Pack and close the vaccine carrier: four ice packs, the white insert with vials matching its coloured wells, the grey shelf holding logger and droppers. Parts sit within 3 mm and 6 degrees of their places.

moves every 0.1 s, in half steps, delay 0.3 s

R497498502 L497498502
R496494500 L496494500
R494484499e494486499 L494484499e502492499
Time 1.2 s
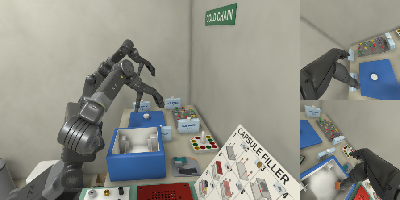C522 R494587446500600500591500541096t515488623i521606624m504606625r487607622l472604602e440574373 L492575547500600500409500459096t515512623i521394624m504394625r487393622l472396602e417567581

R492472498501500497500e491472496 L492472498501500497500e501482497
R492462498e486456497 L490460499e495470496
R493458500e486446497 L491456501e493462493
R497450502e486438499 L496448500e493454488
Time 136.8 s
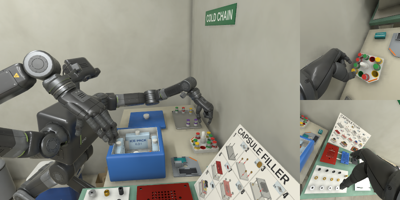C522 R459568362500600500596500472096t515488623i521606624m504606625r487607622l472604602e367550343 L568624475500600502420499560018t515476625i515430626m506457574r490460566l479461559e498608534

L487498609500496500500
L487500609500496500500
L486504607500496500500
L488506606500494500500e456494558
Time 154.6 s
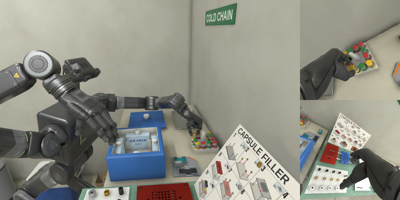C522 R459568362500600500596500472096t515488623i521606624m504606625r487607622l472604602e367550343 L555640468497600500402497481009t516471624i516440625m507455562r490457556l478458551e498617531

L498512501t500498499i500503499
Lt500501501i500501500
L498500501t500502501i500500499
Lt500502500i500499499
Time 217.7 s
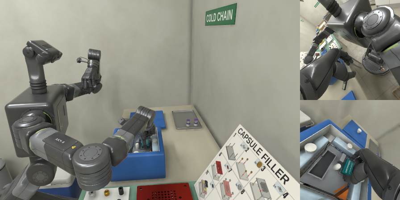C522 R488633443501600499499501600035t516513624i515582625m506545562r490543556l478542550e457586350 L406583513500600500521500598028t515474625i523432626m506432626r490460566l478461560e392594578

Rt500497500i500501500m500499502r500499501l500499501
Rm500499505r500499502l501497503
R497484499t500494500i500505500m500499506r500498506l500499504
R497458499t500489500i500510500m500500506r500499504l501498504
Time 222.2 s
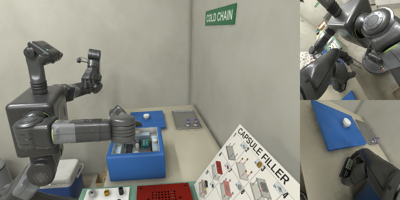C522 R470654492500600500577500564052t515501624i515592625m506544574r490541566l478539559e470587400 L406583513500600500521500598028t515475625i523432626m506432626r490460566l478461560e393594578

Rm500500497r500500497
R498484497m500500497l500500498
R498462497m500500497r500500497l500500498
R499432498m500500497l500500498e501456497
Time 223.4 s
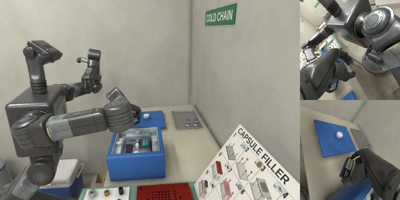C522 R470625488500600500572500569050t516503625i515591626m506544563r491541557l478541552e469570393 L406583513500600500521500598028t515475625i523432626m506432626r490460566l478461560e393594578

R496488418500462500500
R496498418500462500500e467518408
R498504417500462500500e462518411
R497512415498462501500
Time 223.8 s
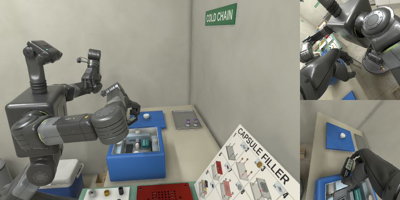C522 R469615471501600500552500586050t516503625i515591626m506545562r490542557l478542551e466568371 L406583513500600500521500598028t515475625i523432626m506432626r490460566l478461560e393594578

R495520416498462501500
R496530420500462500500
R497542422500464500500
R497548438500472500500
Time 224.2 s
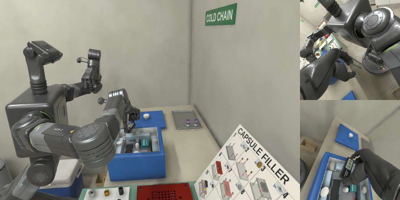C522 R469616454500600500526500596050t516503625i515591626m506545562r490542557l478542551e458573352 L406583513500600500521500598028t515475625i523432626m506432626r490460566l478461560e393594578

R499548463500482500500t499511500i501489500r500501499
R500536484
R500516496497498499500
hold
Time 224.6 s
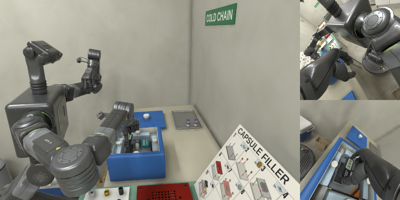C522 R468624438500600501503499600050t516503625i515591626m506545562r490542557l478542551e449580339 L406583512500600500521500598028t515475625i523432626m506432626r490460566l478461560e393594578

hold
R498498501500500500500
hold
hold
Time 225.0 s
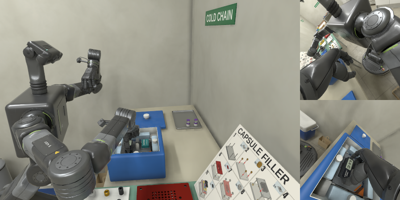C522 R468629436500600500499500600050t514502624i515591626m506545562r490543556l478542551e448582338 L406583513500600500521500598028t515475625i523432626m506432626r490460566l478461560e393594578

hold
R498498501
hold
Rt501511501
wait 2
R498502501503500501500
R498506501503502501500
R497508499
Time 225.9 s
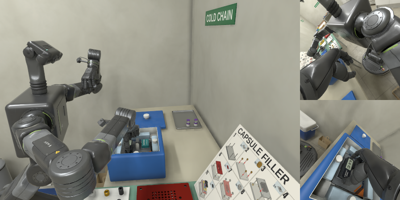C522 R468629437500600500499500600051t515502625i515590626m506545562r490543556l478542551e448582339 L406583513500600500521500598028t515475625i523432626m506432626r490460566l478461560e393594578

R497508499
R499508498
R499506498
R499504498
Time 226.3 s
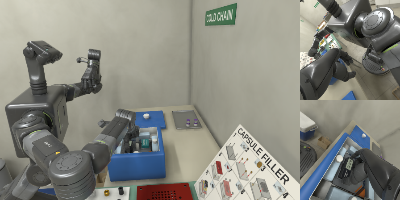C522 R468631437500600501500499600051t515502625i515590626m506545562r490543556l478542551e448583338 L406583513500600500521500598028t515474625i523432626m506432626r490460566l478461560e393594578

hold
hold
Rt502512500
hold
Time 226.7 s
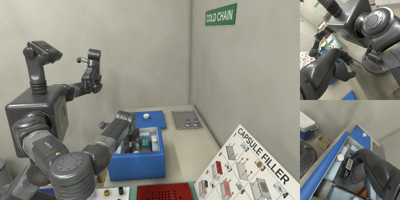C522 R468632437500600501500499600051t515502625i515590626m506545562r490543556l478542551e448584338 L406583513500600500521500598028t515475625i523432626m506432626r490460566l478461560e393594578

R498498501t501506500i500495500
R498500501499498498500t499500500i500499500e503492505
R497500502t499499500i500501500
R498498501499500498500t499498500i500501500
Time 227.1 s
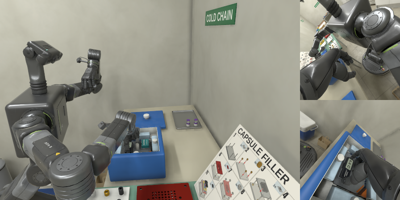C522 R468633437500600501500499600050t516503625i515591626m506545562r490543556l478542551e448584338 L406583513500600500521500598028t515475625i523432626m506432626r490460566l478461560e393594578

Rt499498500i500502500
Rt500497500i500503500
hold
Ri500502500m500499502r500499501l500499501
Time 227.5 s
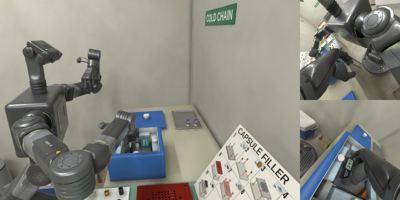C522 R468633437501600500499500600054t515500624i515593625m506545562r490543556l478542551e448583339 L406583513500600500521500598028t515475625i523432626m506432626r490460566l478461560e393594578

Rm500499506r500499502l500500503
R500494500i500501500r500498506l500499504 L503500501t500502500i500498500m500498500
R501472497t500499500m500500506r500499504l501498506 L521512508502492499500t500507500i500492500m500492500e485502507
R504446491500502500500m500500506r500497504 L544524515502484499500t500512500i500487500m500487500e464500515
R515424474500510500500r500498503l500500502 L567536525500476500500t500511500e462510514
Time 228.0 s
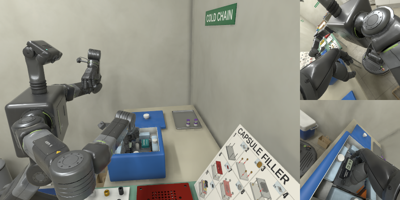C522 R468633437501600500499500600057t515498624i515596625m506544565r490542557l478542552e448583339 L406583513500600500521500598028t515475625i523432626m506432626r490460566l478461560e393594578

R529414456500518500500m500500503r500499503l500500502 L582544530499470498500e474520507
R539416441500522500500 L588550533499468498500e484526500
R544418433500526500500 L593552532501466497500
R544424431500526500500r500501501l501499501 L592552531502466499500
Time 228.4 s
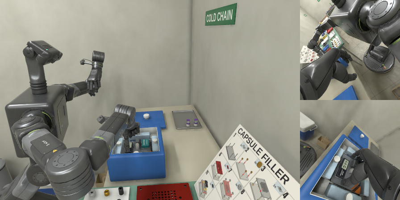C522 R470623435501600500502500600059t515497624i515597625m506544573r490539563l478540558e447580337 L415588516500600500511500599049t515485625i524421626m506421626r490460566l478461560e388594580

R545428428500526500500r500501501 L590552532502466499500
R547430427498528501500r500501501 L590552532501468497500
R547430427498528501500 L590552532501468497500
R547432427500528500500m500500501 L593552532501466497500
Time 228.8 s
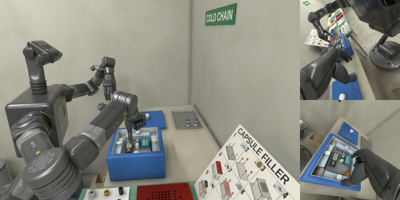C522 R479606421501600500520499598059t515497624i515597625m506544574r490539565l478540559e440575331 L434599523499600500487500599054t515488625i524419626m506419626r490460566l478461560e386600580

R546436430500528500500e488484496 L590552532501466497500
R541444437500524500500e492480498 L590554532501468497500
R532454450500520500500 L588556533502468499500
R517474471 L587558531502468499500
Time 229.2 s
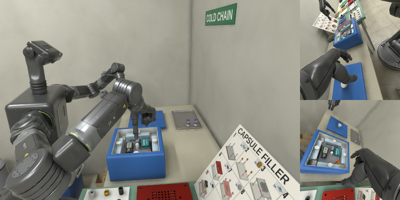C522 R489592406500600500539500592059t515497624i515597625m506544574r490540566l479539560e435573328 L453610530500600500464500593054t515488625i524419626m506419626r490460566l478461560e389604578

R504488491497504499500 L586556529501468497500
L579558526499470498500
L568558524499474498500
L548552517501482497500
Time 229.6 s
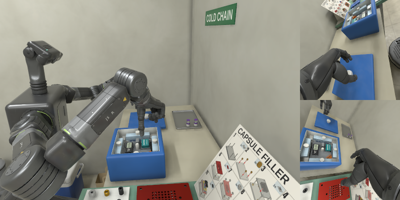C522 R496583395500600501552499586059t515497624i515597625m506544575r490540566l479539560e434570328 L472623537499600501444499583054t515488625i524419626m506419626r490460566l478461560e394608574

L526540508501490497500
R497498499 L510522501
hold
hold
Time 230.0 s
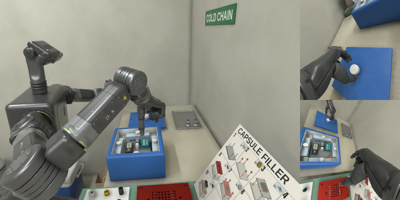C522 R496583395500600500552500585059t515497624i515597625m506544575r490540566l479539560e435570328 L486635542499600500430499571054t515488625i524419626m506419626r490460566l478461560e400612570

hold
hold
hold
L497496499
hold
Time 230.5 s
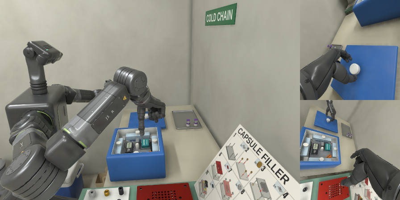C522 R496583395500600500552500585059t515497624i515597625m506544575r490540566l479539560e434570328 L488638542500600501428500570054t515488625i524419626m506419626r490460566l478461560e400614569

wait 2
L499510503
L499522503t500495500i500503500m500503500
L499530503t500493500i500505500m500505500
L498524501i500505500m500505500
L496516500t500495500i500505500m500505500
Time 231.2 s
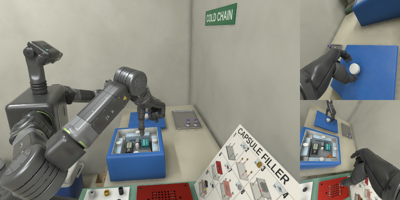C522 R496583395500600500552500585059t515497624i515597625m506544575r490540566l479539560e434570328 L488640542500600501428500570054t515487625i524419626m506419626r490460566l478461560e400614569

Lt500495500i500506500m500505500
L498498501i500506500m500505500
Lt500500499i500506500m500506500
Lt500497499i500502499m500501499
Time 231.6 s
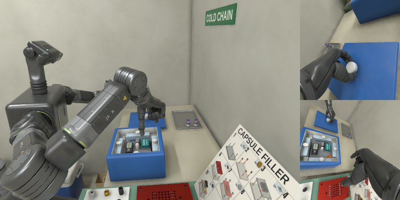C522 R496583395500600500552500585059t515497624i515597625m506544575r490540566l479539560e435570328 L488644542500600501428500570040t515480625i523426626m506426626r490460566l478461560e399616569

Lt500488498i500504499m500504499r500500499l501499499
Lt501479495i499507498m500506497r500500497l501499497
Lt502475494i499510498m500509497
Lt502477494m500510497r500500497l501500497
L499484498i499511497r500500497
L499460498r500500497l500500498
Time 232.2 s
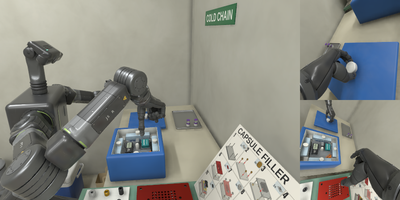C522 R496583395500600500552500585059t515497624i515597625m506544575r490540566l479539560e435570328 L488644542500600501428500570035t515478624i524429625m506429625r490460565l479461558e399616569

L499430491i498512497m500511496r500500497l500500498
L494406475
L492400453r500499497l500499498
L491408433
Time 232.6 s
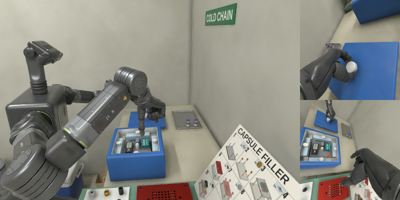C522 R496583395500600500552500585059t515497624i515597625m506544575r490540566l479539560e435570328 L488641542500600500428500570034t515477624i524429625m506429625r490460561l479460555e399615569

L491422416
L490434407r499499498l500499498
L490444403
L489452399
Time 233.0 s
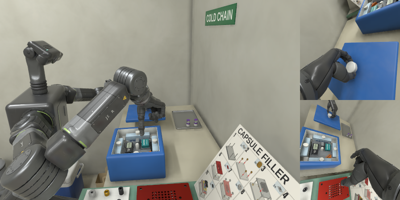C522 R496583395500600500552500585059t515497624i515597625m506544575r490540566l479539560e434570328 L487623533500600501428500570034t515478624i524429625m506429625r490459558l479460553e405609568

L487456395r500498499
L487460395
L489464394
L487470391
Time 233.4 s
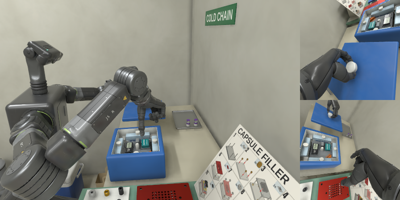C522 R496583395500600500552500585059t515497624i515597625m506544575r490540566l479539560e434570328 L485611513500600501428500570034t515477624i524429625m506429625r490458556l478459551e414605563

L487474391
L487476391
L487480391
L487484391497500499500
